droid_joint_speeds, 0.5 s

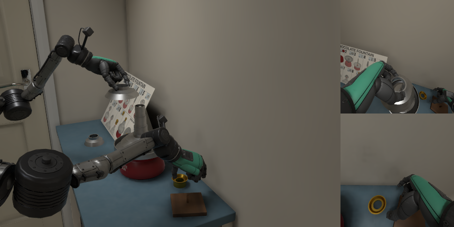R joints 79 26 -76 59 -134 50 -103, 745 -146 67, 18 35 -92, 89 -45 0, 53, tips 15 0 124, 15 93 126, 6 44 74, -10 40 66, -21 39 59. L joints 66 29 -30 106 35 -89 83, 623 112 324, 34 -58 -74, -86 -51 0, 29, tips 14 -16 124, 15 -75 125, 7 -45 63, -10 -43 56, -22 -42 51. Torso joints 222. Base. Camera 302 -835 567, 45 83 -33, 88 -48 0

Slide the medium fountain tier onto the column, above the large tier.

[0.00, -0.01, 0.00, -0.01, 0.00, -0.01, 0.00, 0.45, 0.000, 0.000, 0.000, 0.000, 0.000, 0.000, 0.000, 0.000, 0.000, 0.000, 0.000, 0.000, 0.000, 0.000, 0.000, 0.05, -0.19, -0.20, -0.35, -0.18, 0.24, 0.06, 0.86, 0.000, 0.000, 0.000, 0.000, 0.000, 0.000, 0.000, 0.000, 0.000, 0.000, 0.000, 0.000, 0.000, 0.000, 0.000, -0.001, 0.000, 0.000, 0.000]
